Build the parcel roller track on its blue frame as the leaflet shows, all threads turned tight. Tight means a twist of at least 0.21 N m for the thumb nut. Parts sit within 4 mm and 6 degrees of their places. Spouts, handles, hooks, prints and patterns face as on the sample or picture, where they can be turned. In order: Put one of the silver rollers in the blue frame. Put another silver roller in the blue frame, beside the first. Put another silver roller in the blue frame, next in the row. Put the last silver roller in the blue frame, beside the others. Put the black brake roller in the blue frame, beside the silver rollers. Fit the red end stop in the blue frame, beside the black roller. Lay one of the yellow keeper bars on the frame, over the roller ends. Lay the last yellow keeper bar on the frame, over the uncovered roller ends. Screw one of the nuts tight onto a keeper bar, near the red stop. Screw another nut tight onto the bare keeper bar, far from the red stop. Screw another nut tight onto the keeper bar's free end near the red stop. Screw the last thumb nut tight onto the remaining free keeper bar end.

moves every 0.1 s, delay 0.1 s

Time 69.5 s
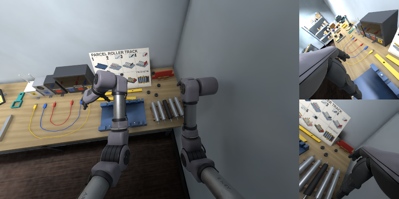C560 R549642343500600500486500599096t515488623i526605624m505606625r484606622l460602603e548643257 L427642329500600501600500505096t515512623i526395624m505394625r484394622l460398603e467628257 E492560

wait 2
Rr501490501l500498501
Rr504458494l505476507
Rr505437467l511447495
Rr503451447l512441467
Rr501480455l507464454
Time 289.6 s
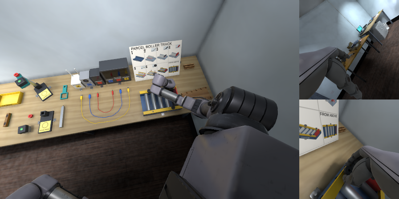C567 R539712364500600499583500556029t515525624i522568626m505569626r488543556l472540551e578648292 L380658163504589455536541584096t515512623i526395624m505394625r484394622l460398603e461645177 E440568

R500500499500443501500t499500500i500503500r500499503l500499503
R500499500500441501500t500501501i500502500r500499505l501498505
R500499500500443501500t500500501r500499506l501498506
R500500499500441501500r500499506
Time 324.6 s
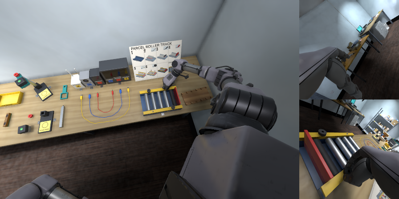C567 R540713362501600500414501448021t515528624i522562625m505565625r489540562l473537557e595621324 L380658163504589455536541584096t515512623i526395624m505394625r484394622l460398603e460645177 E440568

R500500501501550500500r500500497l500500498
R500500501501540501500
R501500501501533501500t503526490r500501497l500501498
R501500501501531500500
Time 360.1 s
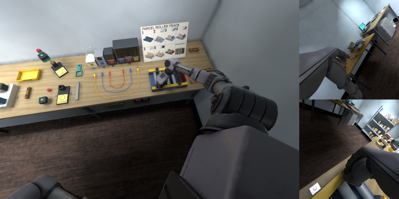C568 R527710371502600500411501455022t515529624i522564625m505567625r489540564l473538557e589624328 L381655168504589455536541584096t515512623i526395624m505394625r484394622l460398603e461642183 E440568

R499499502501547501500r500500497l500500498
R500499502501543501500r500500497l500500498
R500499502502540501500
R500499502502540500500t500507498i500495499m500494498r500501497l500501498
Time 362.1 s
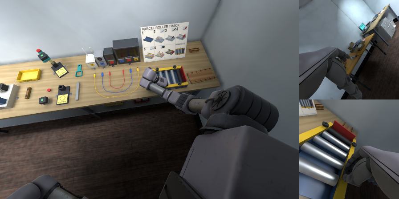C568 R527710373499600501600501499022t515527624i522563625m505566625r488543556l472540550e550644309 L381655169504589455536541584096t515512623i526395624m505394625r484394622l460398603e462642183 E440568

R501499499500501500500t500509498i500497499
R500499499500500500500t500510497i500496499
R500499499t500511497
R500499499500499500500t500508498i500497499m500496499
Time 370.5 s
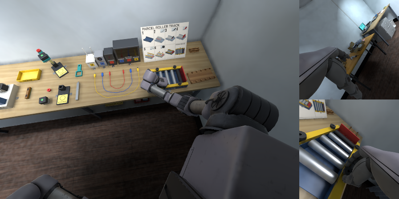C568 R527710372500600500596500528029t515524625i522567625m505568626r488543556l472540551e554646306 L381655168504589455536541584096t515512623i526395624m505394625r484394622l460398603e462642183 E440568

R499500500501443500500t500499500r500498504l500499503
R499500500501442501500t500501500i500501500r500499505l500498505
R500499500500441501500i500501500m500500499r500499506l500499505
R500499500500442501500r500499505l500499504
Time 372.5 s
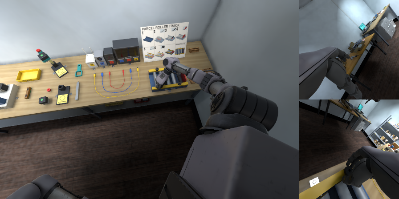C568 R528710372500600501434501425033t515523625i523570625m505571625r489540566l473538559e582626329 L381655168504589455536541584096t515512623i526395624m505394625r484394622l460398603e461642183 E440568

R499499500499446499500
R498499499499452498500
R500499499499467498500
R499498500499484499500
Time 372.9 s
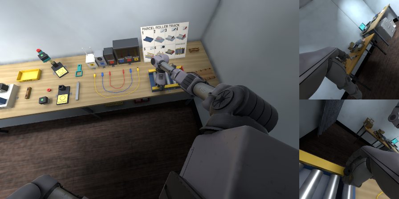C568 R528710372499600501501501400033t515523625i523570625m505571625r489540566l473538559e558631330 L381655168504589455536541584096t515512623i526395624m505394625r484394622l460398603e462642183 E440568

hold
R501499501500500499500
R500500500
hold
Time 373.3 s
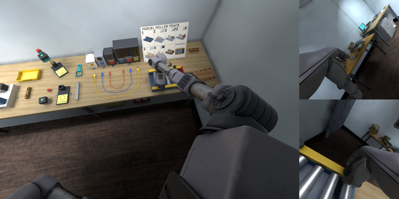C568 R528710372500600500508500400033t515523625i523570625m505571625r489540566l473538559e553631330 L381655168504589455536541584096t515512623i526395624m505394625r484394622l460398603e461642183 E440568

R500500500500501500500t500503500i500498500m500498500
R500500500500503500500t500506500i500495500m500496500
R500500500500506500500m500496500
R500500500500509500500t500501500i500495500m500496500
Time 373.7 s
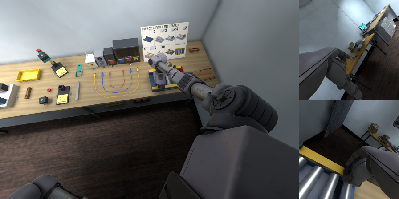C568 R528710372500600500505500400027t515526625i522567625m505568625r489540566l473538559e553631330 L381655168504589455536541584096t515512623i526395624m505394625r484394622l460398603e461642183 E440568

R500500499500514500500i500495500m500496500
R500500499500523500500t500503499i500499500m500499500
R500500500500534500500t501509498i500499499m500499499r500500499
R500500500500547500500t501513497i500498499m500498499r500500497l500500497
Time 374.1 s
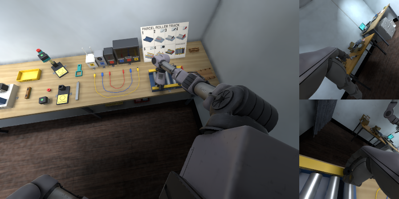C568 R527710372500600500478500402025t515526625i522565626m505566625r489540566l473538559e559630331 L381655168504589455536541584096t515512623i526395624m505394625r484394622l460398603e461642183 E440568

R500500500500554500500t502513497i500495499m500495498
R500500499500558501500r500500497
R499500499501557501500i499494498m500494498r500500497l500500498
R499500500501554501500r500500497l500500498
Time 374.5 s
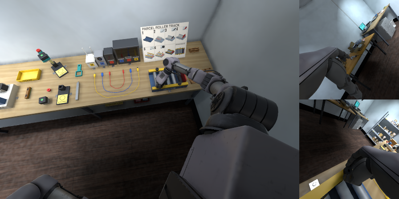C568 R527710372501600500417501444022t515528624i522565626m505567625r489540562l473538556e583626329 L381655168504589455536541584096t515512623i526395624m505394625r484394622l460398603e461642183 E440568

R500501500501553501500r500500497l500500498
R500501501501548501500
R500500501501543501500r500501497l500501498
R500500501501540501500
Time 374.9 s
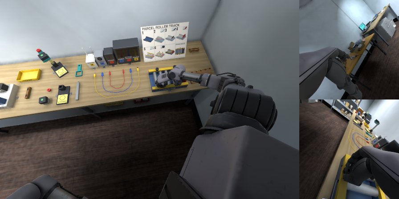C568 R527710371501600499401501513022t516529624i522565625m505566625r489540559l473538554e600621323 L381655168504589455536541584096t515512623i526395624m505394625r484394622l460398603e461642183 E440568

R499500501501540500500
R499500501501540500500t500510497r500501499l500501498
R499500501501542500500
R500500501501547500500
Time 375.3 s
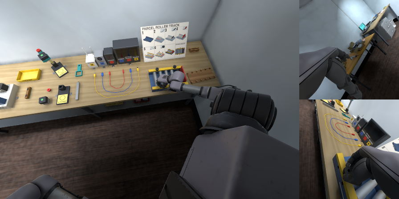C568 R527710371500600499429501570022t515528624i522565625m505566625r488542557l472539551e602631307 L381655168504589455536541584096t515512623i526395624m505394625r484394622l460398603e462642183 E440568

R500500502502552500500r500501499l500501500
R500500502502556500500
R500500502501559499500
R501500502500559499500
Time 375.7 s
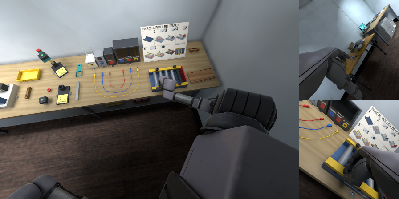C568 R526710372500600500489500599022t515528624i522565625m505566625r488543556l472540551e593640298 L381655168504589455536541584096t515512623i526395624m505394625r484394622l460398603e462642183 E440568

R501499502501557499500
R501499501501557499500
R501499501500558499500
R502499501500557499500
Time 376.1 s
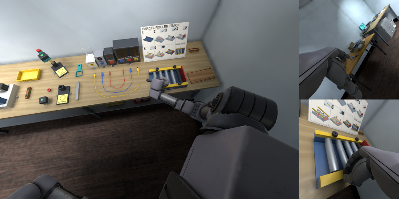C568 R527710372499600500567500575022t515528624i522565625m505566625r488543556l472540551e571647296 L380655168504589455536541584096t515512623i526395624m505394625r484394622l460398603e462642183 E440568

R502499501500557499500
R502499500500553499500
R502499500499544500500
R501499500499527500500
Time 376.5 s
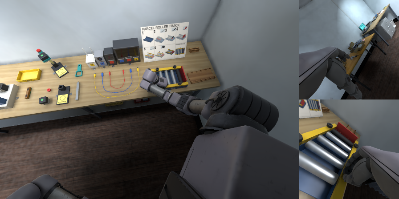C568 R527710373500600501600500506023t515528624i522565625m505566625r488543556l472540551e553645306 L380655168504589455536541584096t515512623i526395624m505394625r484394622l460398603e462642183 E440568

hold
hold
hold
R501499500500497500500t501509498i500496499m500496498
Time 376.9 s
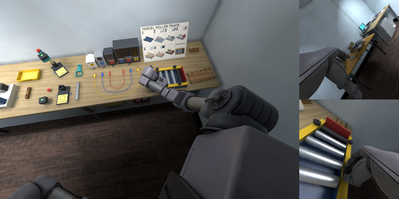C568 R527710373500600500600500491023t515528624i522565625m505566625r488543556l472540551e548643311 L381655168504589455536541584096t515512623i526395624m505394625r484394622l460398603e462642183 E440568

R501499500500495500500t500503500i500499500m500499500
R500499500500492500500t500499500i500501500m500501500
R500499500500488500500
R500500500500478500500i500501500m500501500
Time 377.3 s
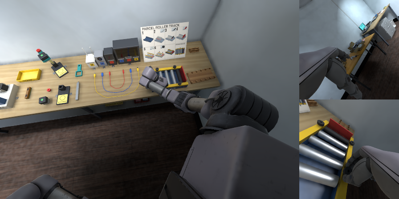C568 R527710373500600500600500499025t515526624i522565625m505567625r488543556l472540551e549643310 L381655168504589455536541584096t515512623i526395624m505394625r484394622l460398603e461642183 E440568

R500501499500467500500t500499500i500502500m500501500
R500501499500456500500t500498500i500503500m500503500
R500501499500447500500t500497500
R500500499501443500500
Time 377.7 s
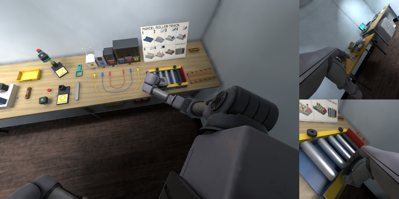C568 R527710373500600499587500549029t515524624i522568625m505569625r488543556l472540551e558647303 L381655168504589455536541584096t515512623i526395624m505394625r484394622l460398603e462642183 E440568

R499500500501442501500t500499500i500501500m500501500r500499502l500499502
R499500500500441501500i500501500r500498506l501498505
R500500499500442501500i500502500r500498508l501498506
R500500499500441501500
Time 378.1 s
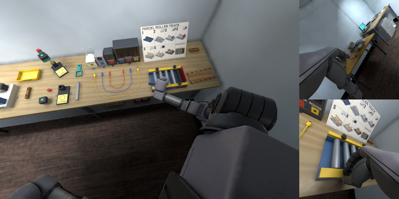C568 R527710372501600500523500597032t515523624i522569625m505570625r488541560l473538555e578646295 L381655168504589455536541584096t515512623i526395624m505394625r484394622l460398603e461642183 E440568

R500500499500441501500r500500504l500499503
R500499499500444501500
R500499499499446501500r500500502
R500499499499451501500l500500501
